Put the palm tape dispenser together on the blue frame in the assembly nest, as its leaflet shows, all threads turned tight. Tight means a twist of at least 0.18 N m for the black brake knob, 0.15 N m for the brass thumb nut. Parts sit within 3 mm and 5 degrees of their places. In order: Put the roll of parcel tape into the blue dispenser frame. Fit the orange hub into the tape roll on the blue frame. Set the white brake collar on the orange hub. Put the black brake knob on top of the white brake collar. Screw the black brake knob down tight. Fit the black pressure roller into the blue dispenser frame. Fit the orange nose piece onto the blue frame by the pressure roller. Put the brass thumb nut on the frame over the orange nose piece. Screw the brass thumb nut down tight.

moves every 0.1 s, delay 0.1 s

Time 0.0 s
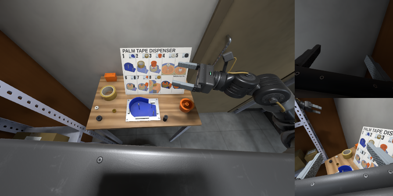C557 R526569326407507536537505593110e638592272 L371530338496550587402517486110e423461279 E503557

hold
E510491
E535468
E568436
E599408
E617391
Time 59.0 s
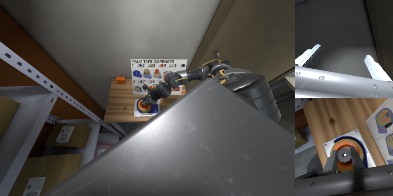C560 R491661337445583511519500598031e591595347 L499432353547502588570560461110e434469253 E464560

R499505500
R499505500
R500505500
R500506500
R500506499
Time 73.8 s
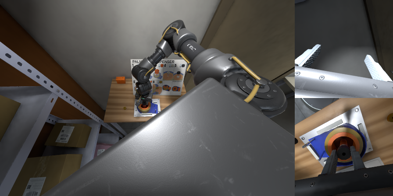C560 R493667337500600501409499542032e533564369 L499432353547502588570560461110e434469253 E464560

R501500500500561500500
R501501500500561500500
R500501500500562500500
R501501500500561500500
R501501500500562500500e502506499
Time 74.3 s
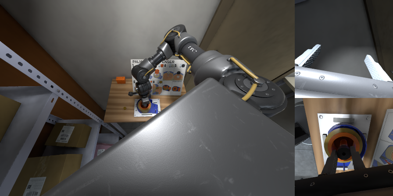C560 R493667337500600501496499600032e535568369 L499432353547502588570560461110e434469254 E464560

R501501499500561500500
R501501499500562500500
R501501499500561500500
R500501499500561500500e503506499
R500501499500562500500
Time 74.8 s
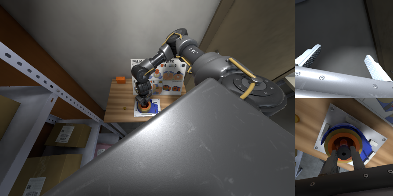C560 R493667337501600500581499558032e537570368 L499432353547502588570560461110e434469253 E464560

R500501499500561500500
R500501499500561500500
R500501499500561500500e504506499
R500501499500562500500
R500501499500562500500e502499501
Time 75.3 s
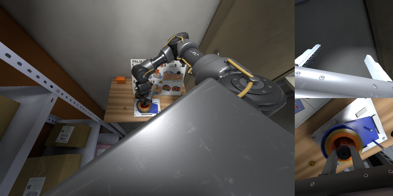C560 R493667337501600500583499445032e539574367 L499432353547502588570560461110e434469253 E464560

R500501499500562501500e501495502
R500501499500562500500
R500501499499562500500
R500501499499562500500e504506499
R500501499500562501500
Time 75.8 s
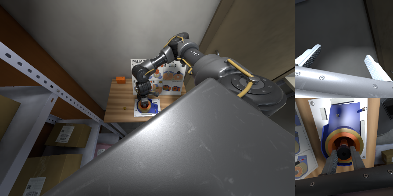C560 R493667337500600500500500400032e540574367 L499432353547502588570560461110e434469253 E464560

R500501500500561500510
R500501500499544500509
R500501500500521500500
hold
R499499499500499500500
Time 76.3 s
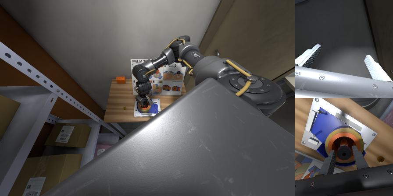C560 R493667337500600500425500434041e541577367 L499432353547502588570560461110e434469253 E464560

R499499499500482500500
R499499500500458500500e498493502
R500500500500443500500
R501500500500439500500
R501500499500439500500e497493502
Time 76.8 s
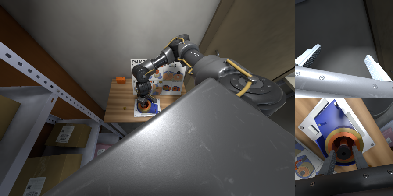C560 R493667337500600500465500406041e540575367 L499432353547502588570560462110e434469253 E464560

R500500500500439500500
R499500500500439500500
R500500500500438500500
R500499500500438500500e495491502
R500499500500438500500
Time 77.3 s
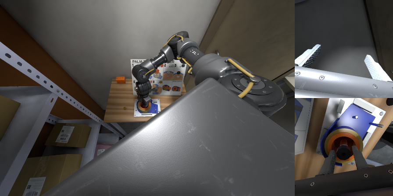C560 R493667337500600499575499434041e538571368 L499432353547502588570560461110e434469253 E464560

R500500500500439500500
R500500499500438500500
R500500500500438500500e494492501
R500500500500438500500
R500500500500440500500
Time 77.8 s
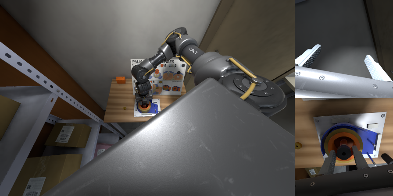C560 R493667337501600500593499538041e535568368 L499432353547502588570560461110e434469253 E464560

R500499500500439500500e494491501
R500499500500438500500
R500499500500438501500
R500500499500438500500
R500500500500438500500e494493500
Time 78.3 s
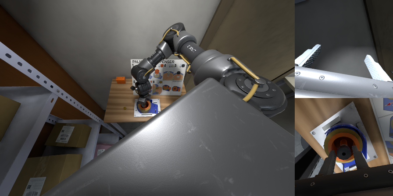C560 R493667337500600500509500600041e532564369 L499432353547502588570560461110e434469253 E464560

R500500500500439500500
R500500500500439500500
R500500499500438500500
R500500500500438500500e502501500
R500499500500439500500
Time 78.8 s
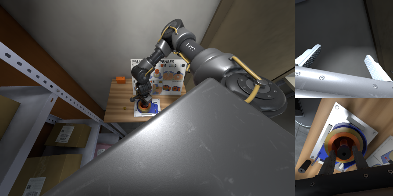C560 R493667337500600501415499553041e531562369 L499432353547502588570560461110e434469253 E464560

R500500500500439500500
R499500500500455500500
R499500500500480500500
hold
R500500500500500500500
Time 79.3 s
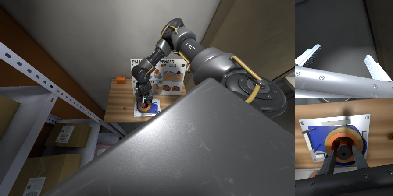C560 R493667337499600501401499483041e530561369 L499432353547502588570560461110e434469253 E464560

R501500500
hold
hold
R500500500500500500460
hold
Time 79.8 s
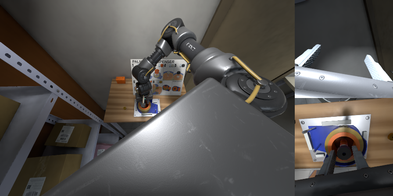C560 R493667337499600501401499483041e531561369 L499432353547502588570560461110e434469253 E464560

hold
hold
R500500500500501500500
R500500500500517500500
R500500500500541500500
R500500500500557500500
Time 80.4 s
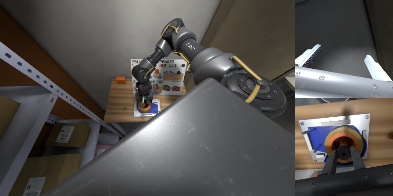C560 R493667337499600501400499499033e531562369 L499432353547502588570560461110e434469253 E464560

R500500500500561500500e503505500
R500500500500562500500
R500500500500561500500
R500500500500561500500
R500500500500562500500e505506500
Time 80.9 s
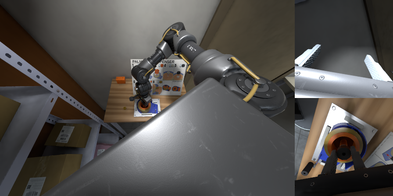C560 R493667337500600501453499588033e533566369 L499432353547502588570560461110e434469253 E464560

R500500499500561500500
R500500499500562500500
R500500499500561500500e504505500
R500500500500562501500
R500500499500561501500
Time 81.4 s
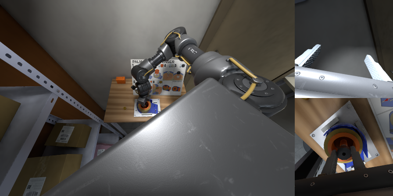C560 R493667337501600500557499582033e535569368 L499432353547502588570560461110e434469253 E464560

R500500499500562500500
R500500499500561500500e505505500
R500500500500561500500
R500500499500561500500
R500500499500562500500
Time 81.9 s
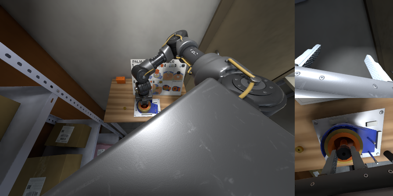C560 R493667337501600500599499487033e538573368 L499432353547502588570560461110e434469253 E464560

R500500500500562500500e506505500
R500500500500562500500
R500500499500561500500e501501500
R500500499500561500500e500495502
R500500499500561500500
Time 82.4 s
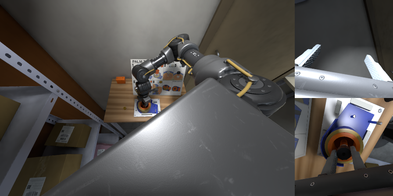C560 R493667337500600499543499410033e539575367 L499432353547502588570560461110e434469253 E464560

R500500500500562500500e503502500
R500500500500561500500
R500500500500561500510
R500500500500544500508
R500500499500521500500
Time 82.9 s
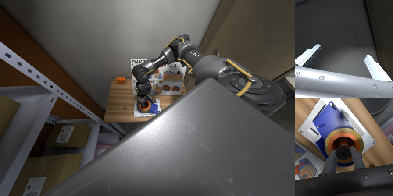C560 R493668337500600500433499426033e541576367 L499432353547502588570560461110e434469253 E464560

hold
hold
R500500500500482500500
R500500500500458500500e497493502
R500500500500443500500
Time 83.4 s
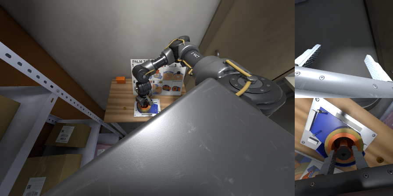C560 R493668337500600500439499421041e540576367 L499432353547502588570560461110e434469253 E464560

R500499500500440500500
R500500500500439500500
R500499500500439500500e496492502
R500500500500439500500
R500500500500437500500
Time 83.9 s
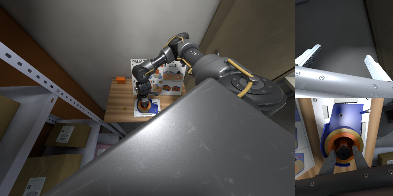C560 R493668337500600499540499409041e538572368 L499432353547502588570560461110e434469253 E464560

R500500500500438500500e494493501
R500499500500438500500
R500499499500439500500
R500500499500439500500e494492501
R500500500500438500500
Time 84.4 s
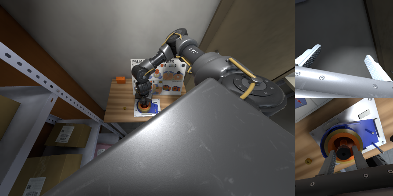C560 R493667337501600500599499484041e536569368 L499432353547502588570560461110e434469253 E464560

R500500500500438500500
R500499500500439500500
R500500500500439500500e494491501
R500500500500439500500
R500500500500438500500
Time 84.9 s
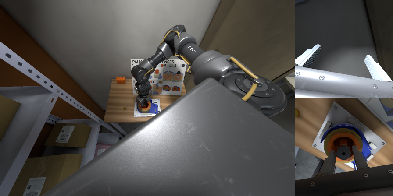C560 R493668337501600500550499587041e532565369 L499432353547502588570560461110e434469253 E464560

R500500500500439500500
R500499500500438500500e496492501
R500499500500438500500
R500500499500438500500e498497500
R500500499500439500500e503502500
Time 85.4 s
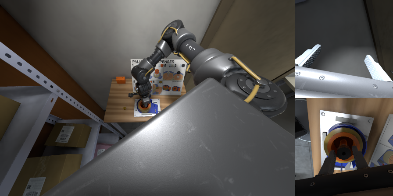C560 R493667337500600501454499589041e531562369 L499432353547502588570560461110e434469253 E464560

R500500500500439500500
R500500500500438500500
R500500500500439500500
R499499500500456500500
R499499500500480500500
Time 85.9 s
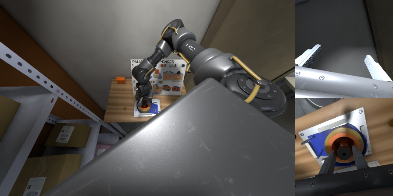C560 R493668337499600500400499491041e530561369 L499433353547502588570560461110e433469253 E464560

R500500500
hold
hold
R500500500500501500460
hold
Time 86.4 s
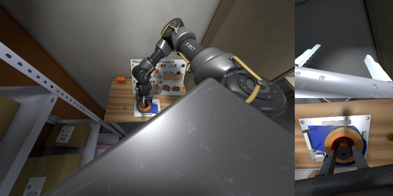C560 R493668337499600500402499482041e530561369 L499432353547502588570560461110e433469253 E464560

hold
hold
R500500500500507500500
R500500500500529500500
R500500500500550500500e501503500
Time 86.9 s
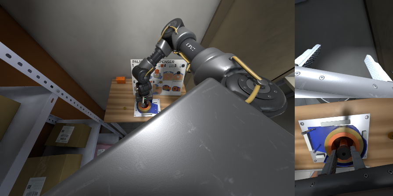C560 R493668337499600500400499491033e530561369 L499432353547502588570560461110e434469253 E464560

R500500500500560500500
R500500500500562500500
R500500500500562500500
R500500500500562500500
R500500500499562500500e505505500
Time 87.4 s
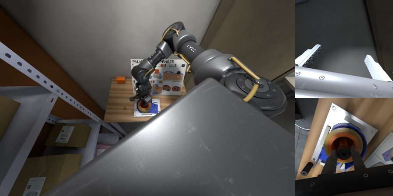C560 R493667337500600501443499582033e532564369 L499432353547502588570560461110e434469253 E464560

R500500500500561500500
R500500499500561500500
R500500499500562500500
R500500499500563501500
R500500499500562501500e506505500
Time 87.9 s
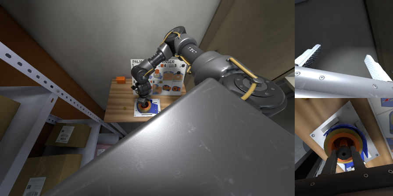C560 R493668337501600501557499582033e535569368 L499432353547502588570560461110e434469253 E464560

R500500499500562500500
R500500499500561500500
R500500499500562500500
R500500500500562500500e506506500
R500500500500561501500
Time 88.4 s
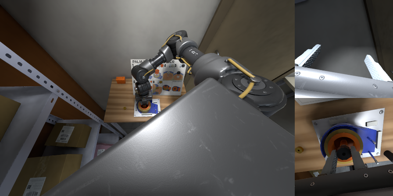C560 R493668337501600500600499497033e537572368 L499432353547502588570560461110e434469253 E464560

R500500499500561500500
R500500499500562500500e505506499
R500500499500562501500
R500500500500562501500e505504499
R500500500500562500500e500495502
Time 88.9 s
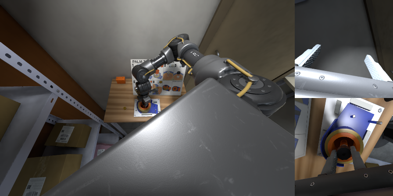C560 R493668337500600499542499409033e539575367 L499432353547502588570560461110e434469253 E464560

R500500500500562500500
R500500500500562500500e501501500
R500500500500561500500
R500500500500555500510
R500500500500532500508
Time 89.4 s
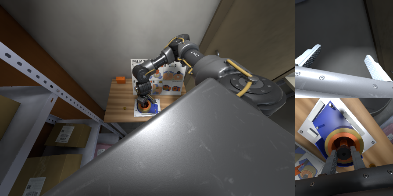C560 R493668337499600500433499426033e540576367 L499432353547502588570560461110e434469253 E464560

R500500500500512500500
hold
R500500499500493500500
R500500499500471500500e497495501
R500500500500451500500
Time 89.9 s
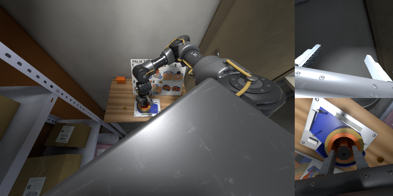C560 R493668337499600500430499428041e541576367 L499432353547502588570560461110e434469253 E464560

R499499500500442500500
R500500500500441500500
R500499500500440500500e495492502
R500500500500440500500
R500500499500441500500
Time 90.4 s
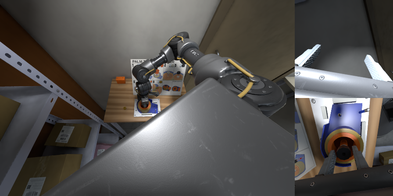C560 R493667337500600499527499404041e539573368 L499432353547502588570560461110e434469253 E464560

R500500500500441500500e495493501
R500499500500441500500
R500500500500440500500
R500500499500440500500e494492501
R501500500500441500500
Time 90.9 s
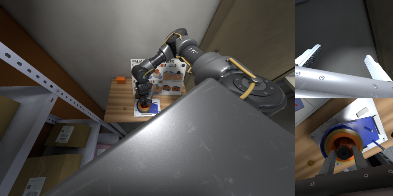C560 R493668337501600499599499487041e535569368 L499432353547502588570560461110e434469253 E464560

R500499500500441500500
R500499500500440500500
R500500500500441500500e494492501
R500500500500441500500
R500500500500440500500
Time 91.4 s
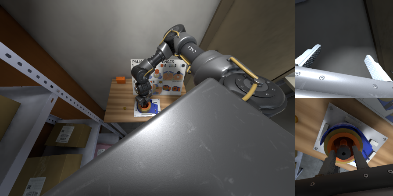C560 R493668337501600500560499580041e532565369 L499432353547502588570560461110e434469253 E464560

R500499500500447500500
R500500500500469500500
R500500500500489501500
hold
hold
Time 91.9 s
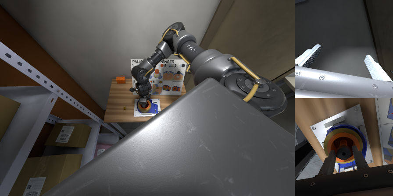C560 R493668337500600501514499599041e532564369 L499432353547502588570560461110e434469253 E464560

R500499499500501500460
hold
R499500500
hold
hold
R500500500500515500500e497499499
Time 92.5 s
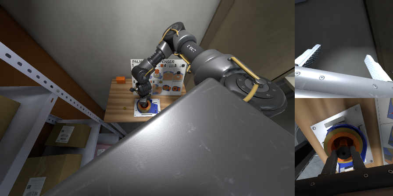C560 R493668337500600501515499599033e532564369 L499432353547502588570560461110e434469254 E464560

R500500500500536500500
R500500500500550500500
R500500500500554500500
R500500500500555500500
R500500500500555500500e504505500
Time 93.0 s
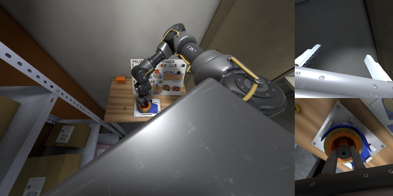C560 R493668337501600500576499565033e534567369 L499432353547502588570560461110e434469253 E464560

R500500500500555500500
R500500500500554500500
R500500500500555500500
R500500500500554500500e505504500
R500500500500547500500
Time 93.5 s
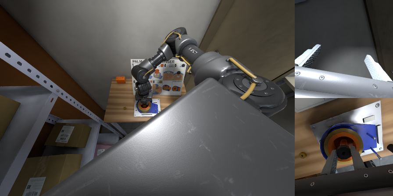C560 R493667336501600500596499473033e536570368 L499432353547502588570560461110e434469253 E464560

R500500500500537500500
R501500500500532501500
R501500500500530501500
R501500500500529500500
R501500500500529500500e500502499
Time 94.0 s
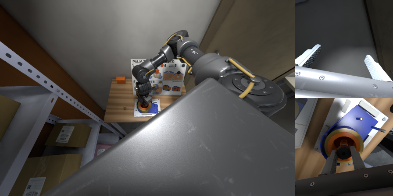C560 R493668337500600499561500421032e538572368 L499432353547502588570560461110e434469253 E464560

R500500499500521500500
hold
hold
R500500499500507500500
R500500499500514500500
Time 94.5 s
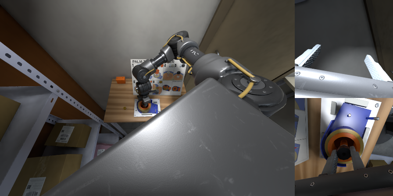C560 R493668337500600500541500409031e538572368 L499432353547502588570560461110e434469253 E464560

R500500499500517500500
R500500499499516500500
R500500499499510500500
hold
R500500499500502500500
